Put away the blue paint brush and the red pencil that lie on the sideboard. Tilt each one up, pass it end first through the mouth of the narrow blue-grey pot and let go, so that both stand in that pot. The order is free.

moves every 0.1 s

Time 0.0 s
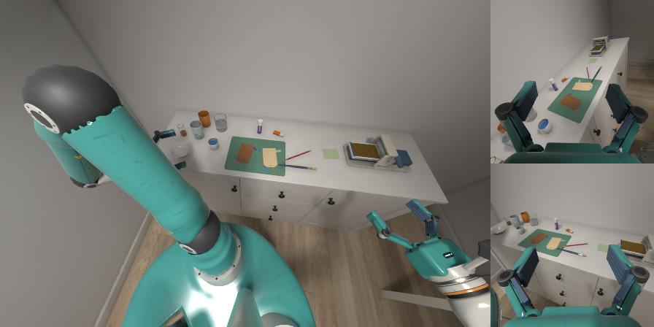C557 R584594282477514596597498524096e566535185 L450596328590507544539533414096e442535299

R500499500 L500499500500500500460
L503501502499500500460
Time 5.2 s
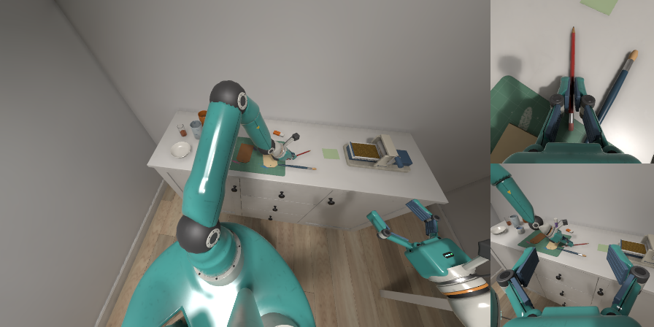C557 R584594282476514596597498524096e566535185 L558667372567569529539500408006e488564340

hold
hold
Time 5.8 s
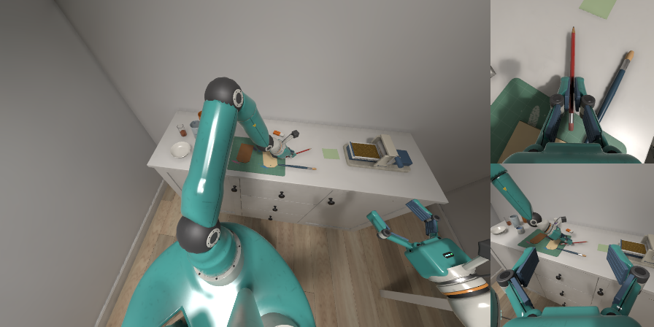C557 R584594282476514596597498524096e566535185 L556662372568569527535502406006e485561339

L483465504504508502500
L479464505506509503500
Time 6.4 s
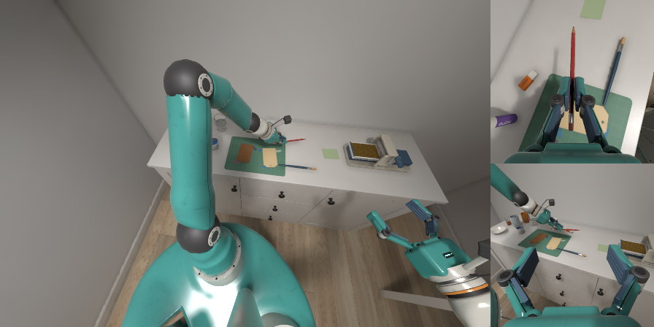C557 R584594282476514596597498524096e566535185 L540641376567570525516519403006e471547328

L467473507509508508500
L465474508510508509500
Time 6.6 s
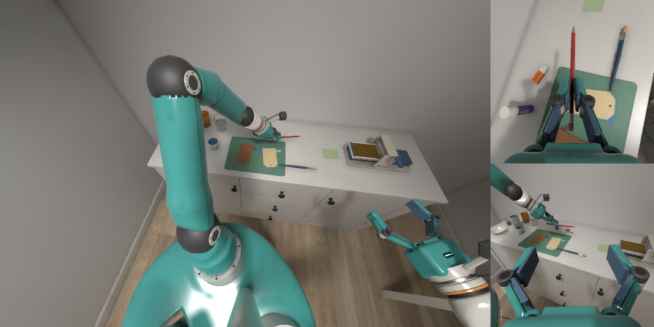C557 R584594282476514596597498524096e566535185 L533635378564572526509527404006e466543323

L462475509511507510500
L460476510511506511500
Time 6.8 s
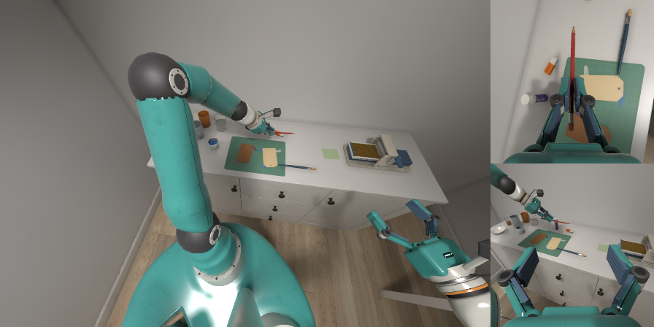C557 R584594282476514596597498524096e566535185 L525630380560574530503535406006e462540318

L458476511510506513500
L455477512510506514500
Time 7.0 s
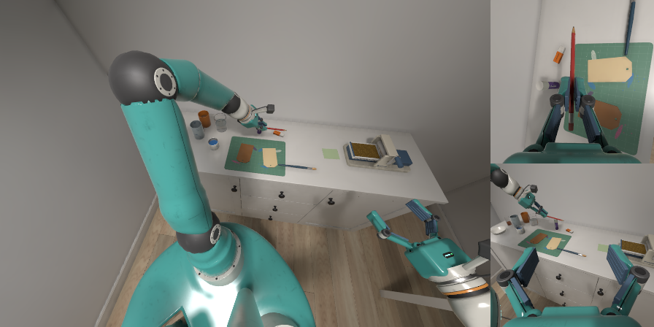C557 R584594282476514596597498524096e566535185 L516625382554577533495542409006e458537313

L454479512509506516500
L454480513509505517500
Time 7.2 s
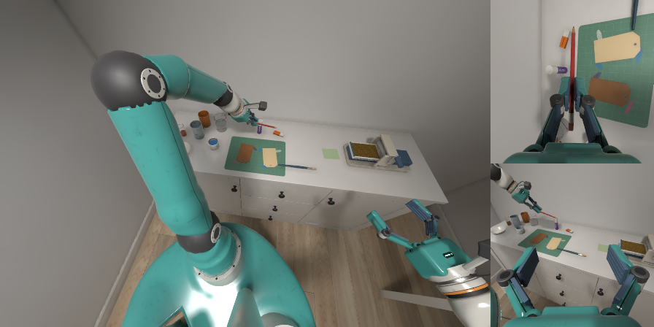C557 R584594282476514596597498524096e566535185 L506621385546581536486547413006e456535309

L455482513508504518500
L456484512506504518500
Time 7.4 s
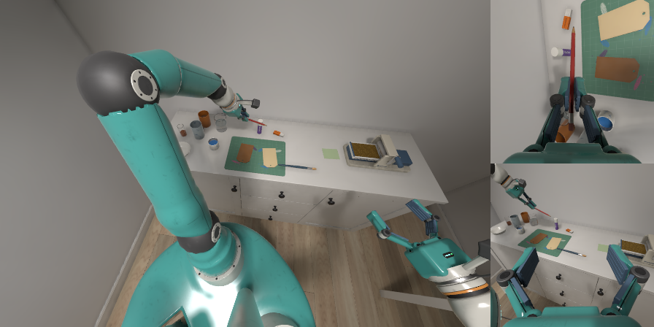C557 R584594282476514596597498524096e566535185 L496617388537584540477550416006e454534305

L457486512504504519500
L458487512503503519500
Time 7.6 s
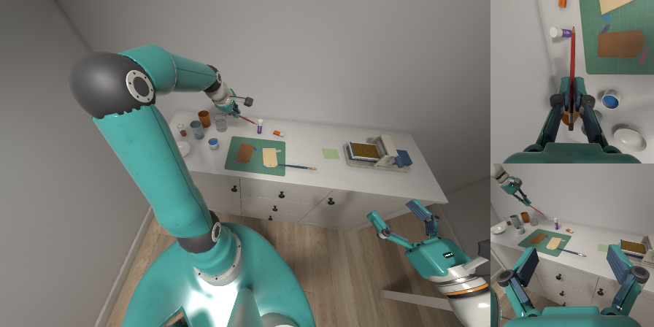C557 R584594282476514596597498524096e566535185 L487614390526587541468548418006e454533304

L460489511502503519500
L461491510501503520500
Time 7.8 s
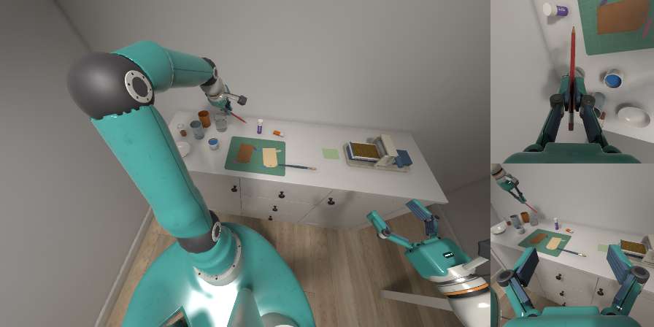C557 R584594282476514596597498524096e566535185 L480613392518589542462546419006e453533303

L463493510499502520500
L465494509498502520500
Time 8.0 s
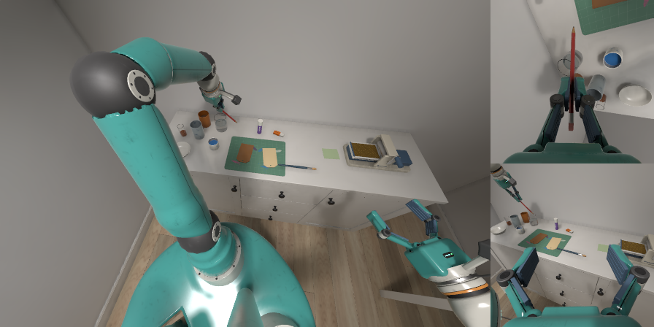C557 R584594282476514596597498524096e566535185 L470611395502591541453537420006e453533304

L467495508497502520500
L469496507496501519500
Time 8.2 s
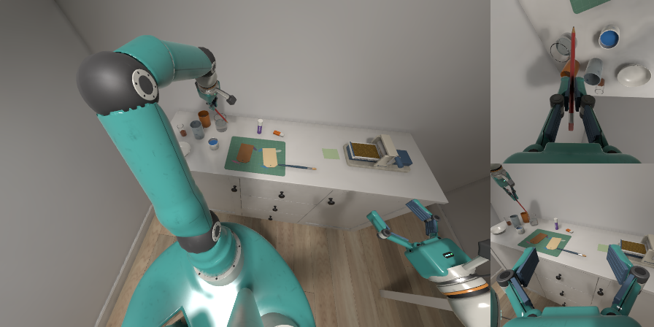C557 R584594282476514596597498524096e566535185 L463610396490591539448529420006e454534306

L470498507495501519500
L471498507495501519500
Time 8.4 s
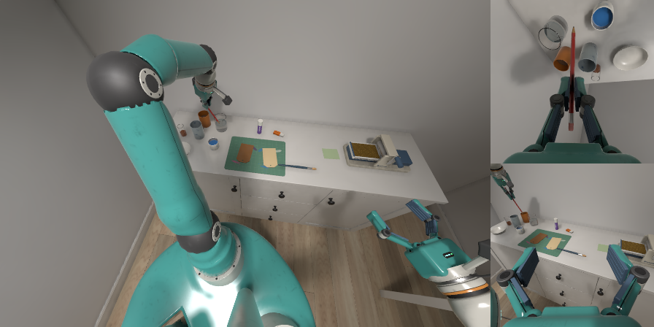C557 R584594282476514596597498524096e566535185 L457609398478591536444518419006e455535308

L474499506495500518500
L478499504495500516500
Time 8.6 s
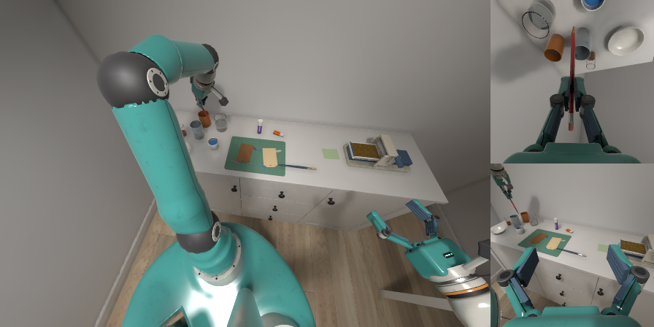C557 R584594282477514596597498524096e566535185 L451609399466588533442508419006e455537312

L485499503496500512500
L491499502497500507500
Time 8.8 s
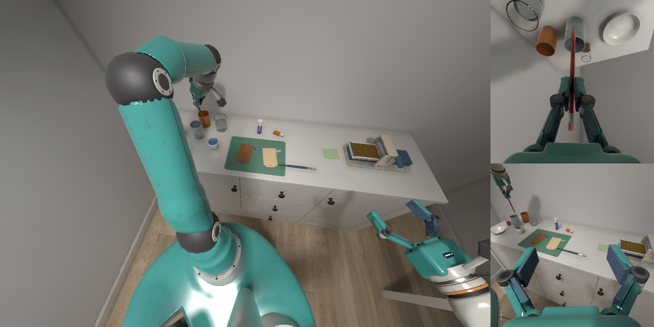C557 R584594282477514596597498524096e566535185 L448609399459586531442502419006e456538314

hold
hold
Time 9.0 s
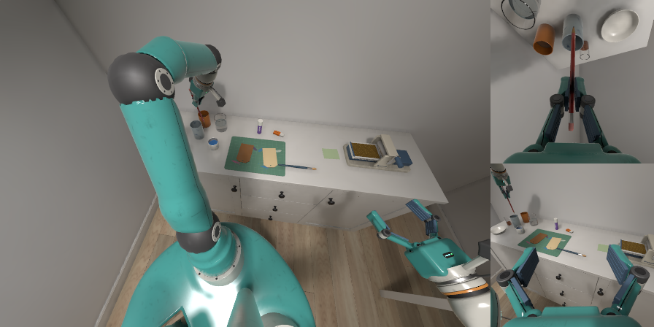C557 R584594282476514596597498524096e566535185 L448609400458586530442500419006e456538315

hold
hold
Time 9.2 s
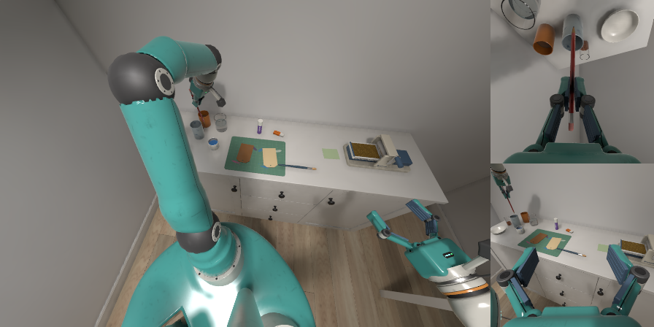C557 R584594282476514596597498524096e566535185 L448609400458586530442500419006e456538315

hold
L500500499
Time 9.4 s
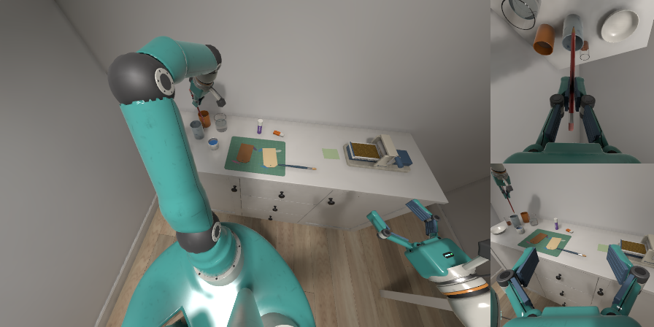C557 R584594282476514596597498524096e566535185 L448609400458586530442500419006e456538315

hold
hold
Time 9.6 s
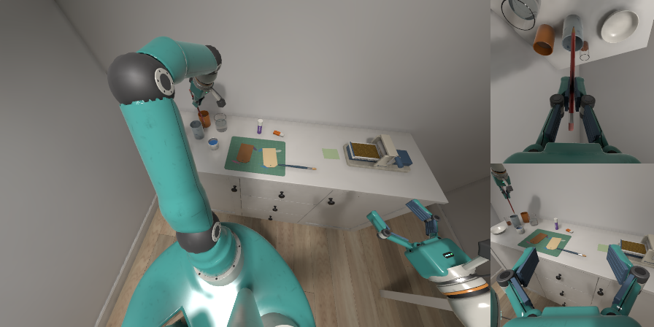C557 R584594282476514596597498524096e566535185 L448609399458586530442500419006e456538315

hold
L494499504
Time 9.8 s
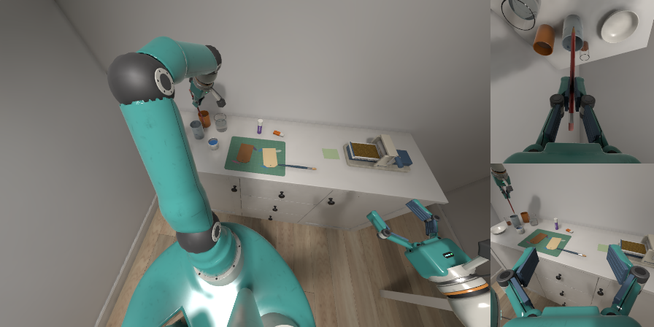C557 R584594282476514596597498524096e566535185 L448609400458586530442500419006e456538315

L486499510
L476500518
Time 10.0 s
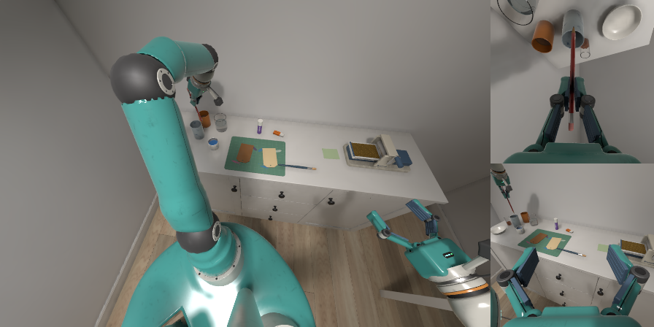C557 R584594282476514596597498524096e566535185 L444609402459586530442500419006e456539316

L469502523499501500500
L467510524
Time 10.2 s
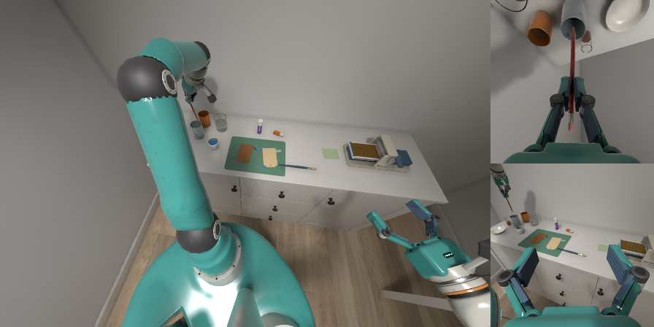C557 R584594282476514596597498524096e566535185 L437611408459587529441499419006e455542320

L471518521
L484527511
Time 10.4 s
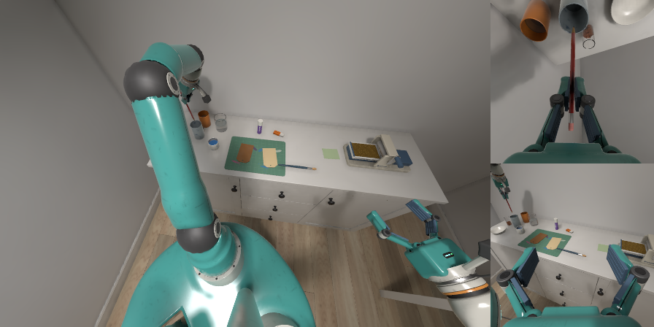C557 R584594282476514596597498524096e566535185 L431615412459587529441499419006e454545324

L498532502501500500500
L505532496
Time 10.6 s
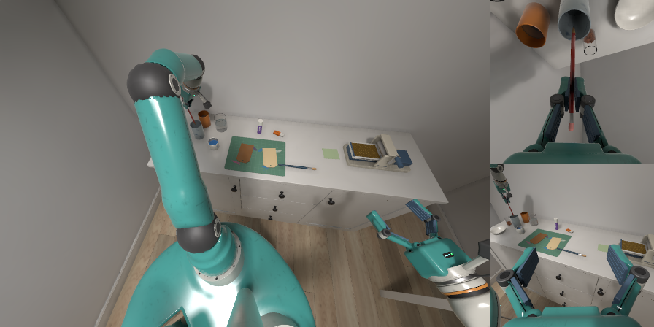C557 R584594282476514596597498524096e566535185 L432623412459586529441500419006e454547327

L505530495
L505527496
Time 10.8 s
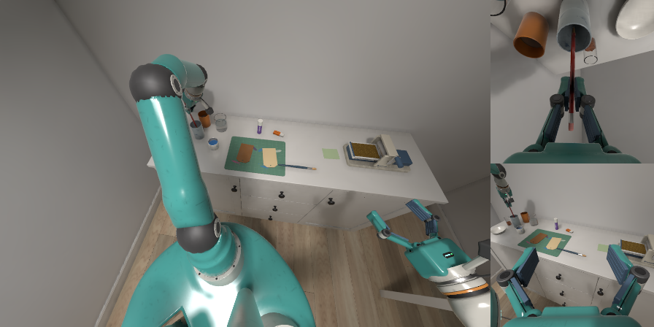C557 R584594282476514596597498524096e566535185 L433630411459586529441500419006e454548328

L505525497
L504521497
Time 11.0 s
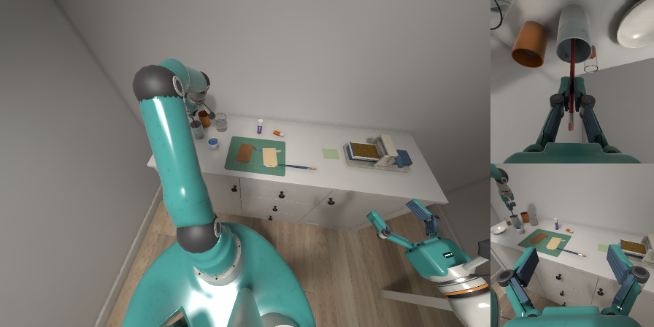C557 R584594282476514596597498524096e566535185 L434635410459586529441500419006e454550329

L503518497
L502513497
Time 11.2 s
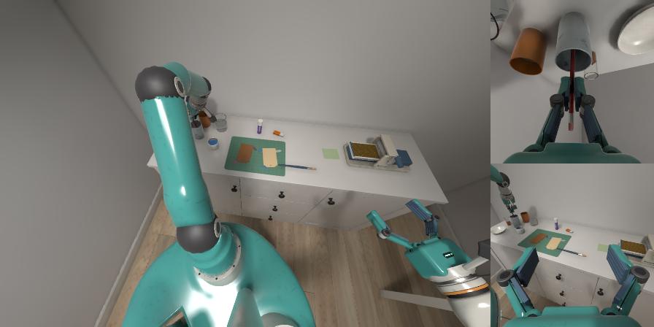C557 R584594282476514596597498524096e566535185 L434639409459586529441500419006e454551331

L502508499
L501503499
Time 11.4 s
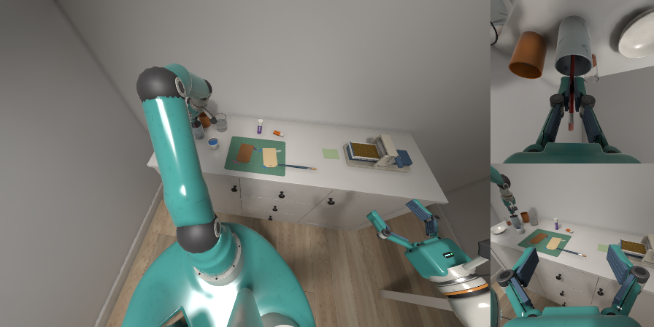C557 R584594282476514596597498524096e566535185 L435640409459586529441500419006e454551331

hold
hold
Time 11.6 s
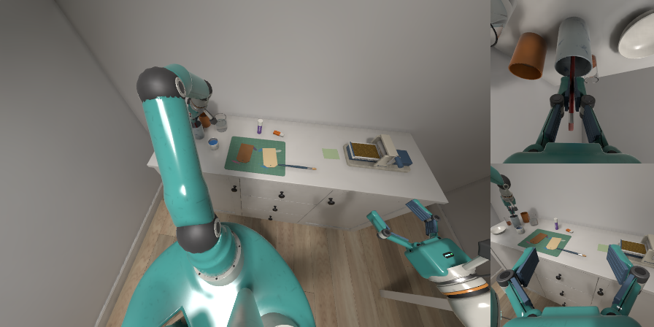C557 R584594282476514596597498524096e566535185 L435640409459586529441500419006e454552331

hold
hold
hold
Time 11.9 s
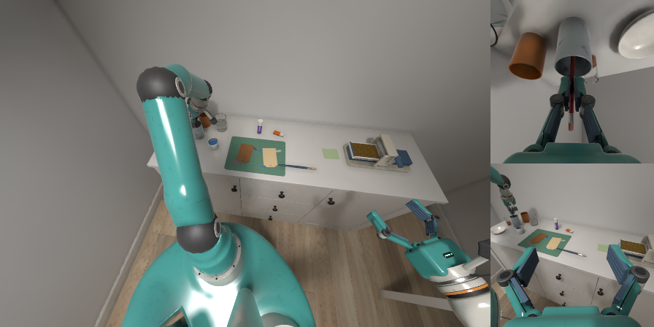C557 R584594282476514596597498524096e566535185 L435640409459586529441500419006e454552331

L499498500
hold
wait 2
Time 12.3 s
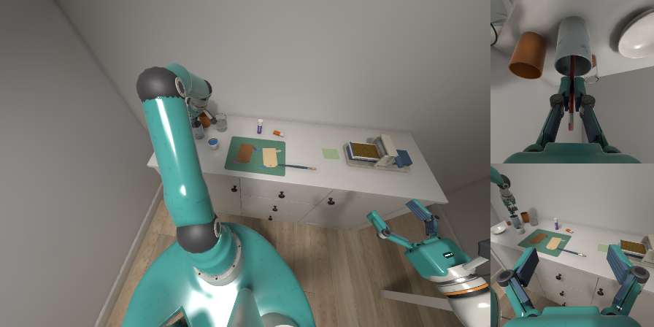C557 R584594282476514596597498524096e566535185 L435640409459586529441500419006e454551331

L500499500500500500532
hold
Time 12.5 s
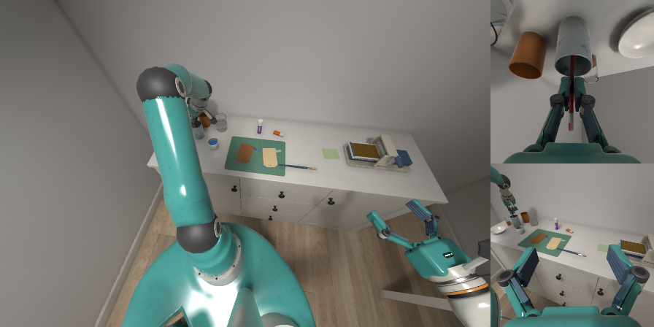C557 R584594282476514596597498524096e566535185 L435640409459586529441500419007e454551331

hold
hold
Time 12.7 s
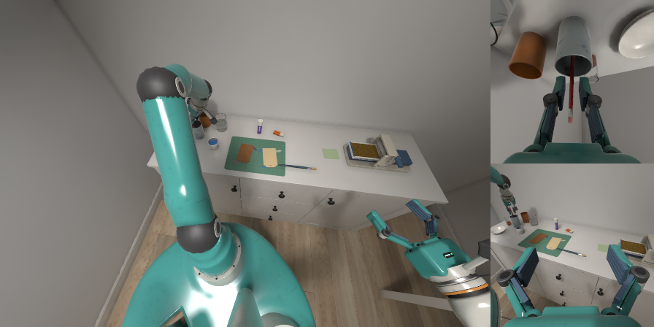C557 R584594282476514596597498524096e566535185 L435640409459586529441500419027e454552331

hold
hold
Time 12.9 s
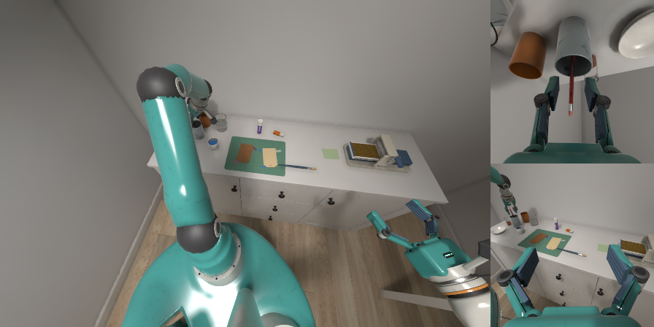C557 R584594282476514596597498524096e566535185 L435640409459586529441500419038e454552331

L500498499
L502496498
